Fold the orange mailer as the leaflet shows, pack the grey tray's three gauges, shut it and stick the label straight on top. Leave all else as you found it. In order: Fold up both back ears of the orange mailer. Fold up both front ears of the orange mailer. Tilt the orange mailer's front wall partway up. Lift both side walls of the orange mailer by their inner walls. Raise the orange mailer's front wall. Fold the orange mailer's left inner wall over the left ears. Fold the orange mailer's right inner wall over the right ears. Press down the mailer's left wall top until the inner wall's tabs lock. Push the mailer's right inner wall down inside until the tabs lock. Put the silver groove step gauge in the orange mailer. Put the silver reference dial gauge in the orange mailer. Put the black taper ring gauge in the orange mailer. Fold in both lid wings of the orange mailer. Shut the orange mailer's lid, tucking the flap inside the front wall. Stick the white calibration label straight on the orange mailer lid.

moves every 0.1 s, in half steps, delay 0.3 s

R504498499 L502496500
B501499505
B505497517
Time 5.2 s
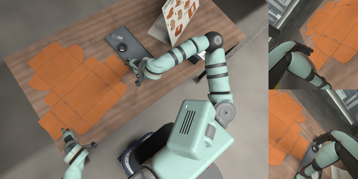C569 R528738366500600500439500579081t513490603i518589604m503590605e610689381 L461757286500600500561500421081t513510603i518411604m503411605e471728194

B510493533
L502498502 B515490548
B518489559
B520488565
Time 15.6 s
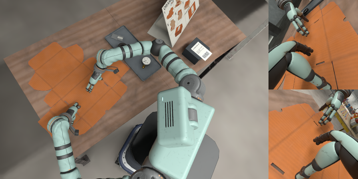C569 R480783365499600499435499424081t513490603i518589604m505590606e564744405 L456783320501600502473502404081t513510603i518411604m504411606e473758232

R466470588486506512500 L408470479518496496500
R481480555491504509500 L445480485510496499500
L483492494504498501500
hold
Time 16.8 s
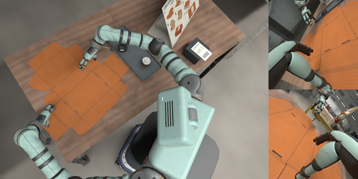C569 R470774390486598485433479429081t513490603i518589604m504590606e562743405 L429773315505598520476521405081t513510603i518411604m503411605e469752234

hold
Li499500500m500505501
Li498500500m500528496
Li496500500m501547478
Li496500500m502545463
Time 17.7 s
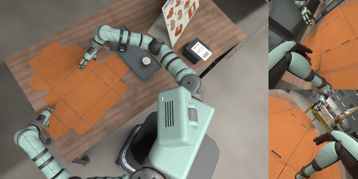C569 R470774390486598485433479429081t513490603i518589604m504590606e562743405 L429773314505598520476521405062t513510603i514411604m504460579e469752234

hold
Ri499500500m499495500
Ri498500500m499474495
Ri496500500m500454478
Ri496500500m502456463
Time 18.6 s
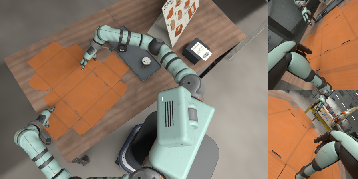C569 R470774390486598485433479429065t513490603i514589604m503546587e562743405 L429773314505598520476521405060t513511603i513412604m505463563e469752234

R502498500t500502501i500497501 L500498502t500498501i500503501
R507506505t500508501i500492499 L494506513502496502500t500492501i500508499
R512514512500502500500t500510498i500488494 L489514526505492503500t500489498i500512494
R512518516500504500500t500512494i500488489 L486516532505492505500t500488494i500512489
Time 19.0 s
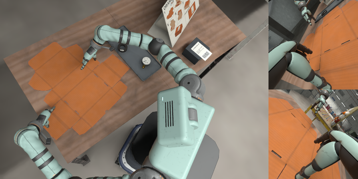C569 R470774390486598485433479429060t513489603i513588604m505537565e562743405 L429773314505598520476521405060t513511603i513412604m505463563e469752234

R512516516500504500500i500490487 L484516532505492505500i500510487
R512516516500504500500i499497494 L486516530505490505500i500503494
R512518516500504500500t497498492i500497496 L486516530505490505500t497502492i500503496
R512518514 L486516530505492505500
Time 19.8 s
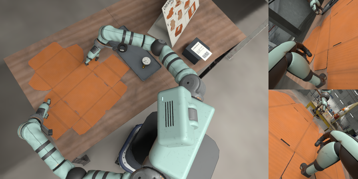C569 R474781397485598485430479432033t514507599i513569592m505537563e566746406 L423781327497597526485525404033t514493599i513431592m505463563e471755244

R512518516500504500500t500504501i501495499m500500498 L486518530505492505500t500496501i500505499m500500498
R512518514t500500499i499500500m500500499 L486518530505492505500t500499499i499500500m500501500
R512520512500502500500t500501498i500502501m500500501 L490518528505492505500t500499498i500498501
R507526505500502500500m500500501 L497526519503494504500m500500501
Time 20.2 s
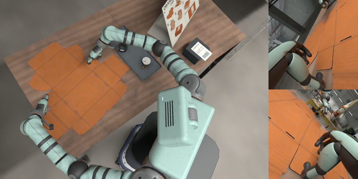C569 R476786401485598486428479434030t513509592i513568591m505537563e568748406 L419785334493595530491529405031t513491592i513432591m505463563e472755251

R499530496 L503530510
R492518487 L512518510
R487504480 L518504510
R485498478 L521500489496504499500
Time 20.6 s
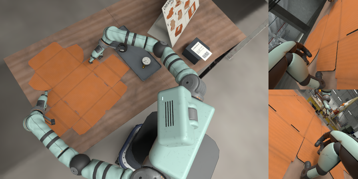C569 R478791404485598486427479435029t513511591i513568592m505536563e570751405 L416790340488594532495531405029t513490591i513432592m505464562e474755258

R484498474500496500500 L522500467493510495500
R482500470 L522500456493512495500t504499500
R482500470500496502500 L524500454493510493500t505499500
R484500470500494502500t500503500 L526500456493510493500t506498500
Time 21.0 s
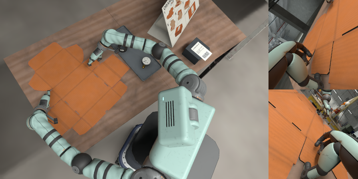C569 R476794401485598486427480435031t513509591i513568592m505537562e567752404 L418793341488595530494530405030t509490591i513432592m505463563e475757258

R484500470498494500500 L526500456495512493500t507498500
R483500468498496500500t501504499 L526500456495512493500
R481500466498496502500t501505499 L524500456495512491500
R481500466498494502500t502505499 L526500458495514491500t505497499
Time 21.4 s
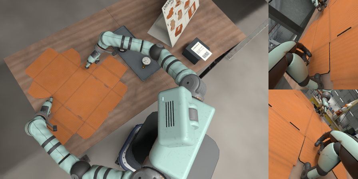C569 R472794396485598487429480432032t512508591i513568592m505537562e564752402 L423793331494597525487525404030t510491591i513432592m505463563e474759249

R483500468498494500500t502505499 L527500462497514490500
R490500475t502505499 L519500477
L509500495499502496500t505496499
Rt503506498 L506500503
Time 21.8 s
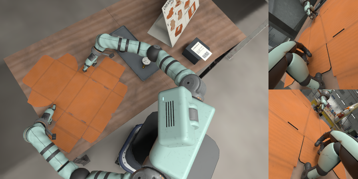C569 R469794391486598486432480430031t512509591i513568592m505537562e560752400 L427794321501598521479521405031t512491591i513432592m505463563e474760242

Lt504496499
Rt503506498
R496500488 L509500505t503495498
R494498489496500503500 L509500507504500499500
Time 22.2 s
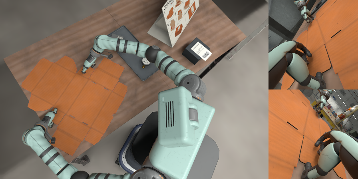C569 R468794389487598485433480429031t512509591i513568592m505537562e559752399 L429794317505598520476520405031t514491591i513432592m505463563e474760240

R496490488488498512500t503506498 L509492507516500496500
R496480488479500521500 L509482505529500492500
R496472488477502521500t503506497 L509474505531498492500t503494497
R498468486482500517500 L509468509523498495500
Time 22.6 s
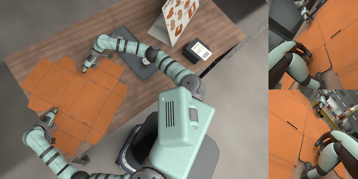C569 R468794390485598484434478429030t512510591i513568592m505537562e559752399 L429793317505598522476522406031t513491591i513432592m505463563e474761240

R495466477496500503500t503507496e492486503 L515464518504498499500t502493496
R488464469512500488500 L518462528482500503500t502492496
R483472466521500479500 L519470534471500506500t502493497
R483486468525502474500 L519486532465500507500t502494497
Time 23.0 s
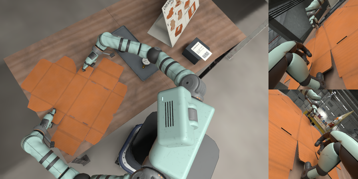C569 R468788389474592472437462432030t512510591i513568592m505537562e562756399 L429788317509592537477538410031t514491591i513432592m505463563e475763237

R484494470527502474500t504502498 L517496532465498507500t502497498
R484498470527500474500t504500499 L514500530465498507500t502499499
R484500470527500474500t504498500 L517502532463500509500t502501500
R481502468527502476500t504497500 L519504534465500509500t502503500
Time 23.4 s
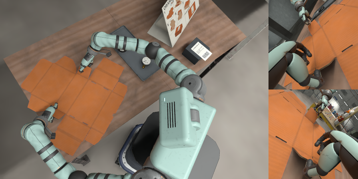C569 R466781385490599489433485427024t512515589i513568592m505537562e557746401 L432781321503599514475515404024t513485589i513432592m505463563e471755241

R481502462522502481500t503496501 L521504537473500506500t502504501
R480500458511500490500 L523502537484500502500t502504501
R485500468493500505500t503497500 L516498528508498497500t501504501
R496500482478500519500t502497500 L508488513529498494500
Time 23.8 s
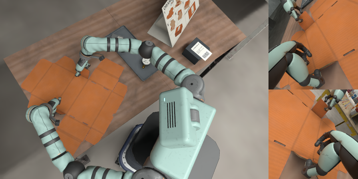C569 R463779380508599509432512427026t514514589i513568592m505537562e547736396 L435779327496599488476488404025t513485589i513432592m505463563e468746250

R501492490472500528500t500497500 L508486503537500493500t499502500
R505488491472500528500 L508488501539500490500t498502500
R503492492471500526500t498499500 L508492503539500490500
R501498494471502526500t498499499 L506498503537500491500
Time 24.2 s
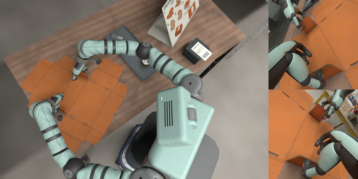C569 R460779375502600502432503427029t516511590i513568592m505537562e545737394 L437779333499600497476497403029t515489591i513432592m505463563e469747253

R499504494471502526500 L505504503537500491500t499500499
R497508490471500526500t499500499 L505506507537500491500
R493514477473500524500t499500499 L513512518533500491500
R487524465479500521500t499500499 L520524529529500492500
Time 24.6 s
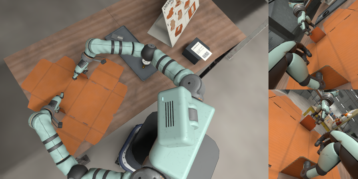C569 R459778373482597481434474430030t514510591i513568592m505537562e552746397 L439778334506596526476527407031t513491591i513432592m505463563e472756247

R485546462484500516500 L523546535523500495500t500500499
R485560464488500512500 L521560533516498498500
R490542475493500507500 L515544520508498499500
R499514490496500503500 L507514505504500499500
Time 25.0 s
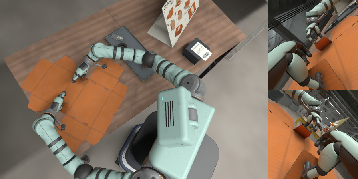C569 R456782367466587464441451436029t513510591i513568592m505537562e555757394 L442782340512587548479550416030t512490591i513432592m505463563e477765247

hold
hold
L500504502
R500498500500500500500 L500498500t502500500
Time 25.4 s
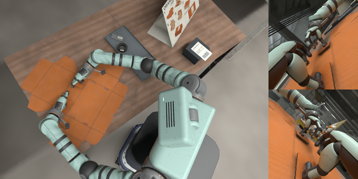C569 R454789363463584460443446439029t511511590i513568592m505537562e554763387 L444789343513584553479554419029t511489590i513432592m505463563e482770251

R505472507502500498500t502499500 L497472492496498501500
R511440519505500495500t502499500e505464534 L491440481492498501500
R520426529509500493500 L485426468490498501500t501501500
R527434537511500490500 L484434456486498504500
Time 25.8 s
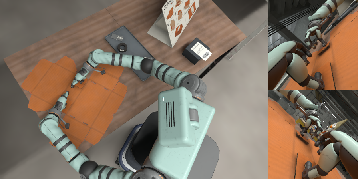C569 R454788363464584461442447438029t512511590i513568592m505537562e554763387 L444788343513584552480554418029t512489590i513432592m505463563e482770251

R538450539512500488500 L489452447484500504500t499500500
R549470535512500488500t499500500 L500468439484502502500t499500500
R569490517511500490500 L525488434486500502500
R588506496507498491500 L553508428488500504500
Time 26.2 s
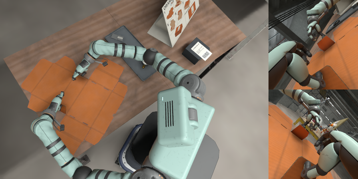C569 R459775370469589467439455435030t514510591i513568592m505537562e556754396 L440775335510589544480545413030t514490591i513432592m505463563e476764245

R599514486507498491500 L566514426490502501500
R601516486507500493500 L568516426490502501500
R599518486507500493500 L568518426490502501500
R599518484507498491500 L569518428490502501500e532508427
